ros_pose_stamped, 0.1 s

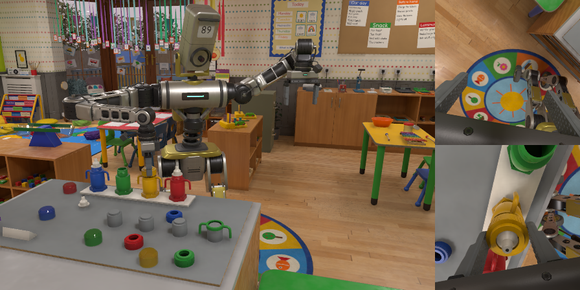R 327 -216 125, 0 0 -100, -100 -4 0, 54. L 337 386 370, 0 0 -100, 0 -100 0, 110. Base. Camera 1593 -222 571, -94 20 -27, 21 98 0
right_pose: {position: {x: 0.3268, y: -0.2162, z: 0.1246}, orientation: {x: -0.720, y: 0.694, z: 0.001, w: 0.002}}
right_gripper: {position: 0.0539}
left_pose: {position: {x: 0.3370, y: 0.3863, z: 0.3697}, orientation: {x: 1.000, y: 0.000, z: 0.000, w: 0.000}}
left_gripper: {position: 0.1100}
base: {forward: 0.0000, left: 0.0000, turn_left: 0.000}

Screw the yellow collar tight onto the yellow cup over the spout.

right_pose: {position: {x: 0.3268, y: -0.2162, z: 0.1246}, orientation: {x: -0.658, y: 0.753, z: 0.000, w: 0.001}}
right_gripper: {position: 0.0479}
left_pose: {position: {x: 0.3374, y: 0.3858, z: 0.3703}, orientation: {x: 1.000, y: 0.000, z: 0.000, w: 0.000}}
